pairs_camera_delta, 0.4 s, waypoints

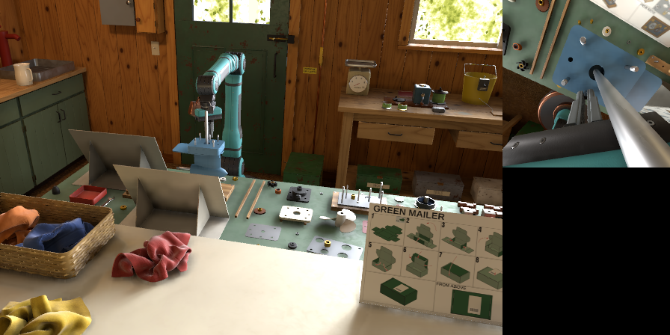R -188 -147 2001, 2 94 34, -89 17 -42, 6. Base. Camera 967, 2 -91 -41

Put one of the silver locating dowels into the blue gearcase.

position x=+0 y=+8 z=+3 rotation rx=+0.3 ry=+0.2 rz=-0.4 grip=-6 | base forward=+0 left=+0 turn_left=+0.0
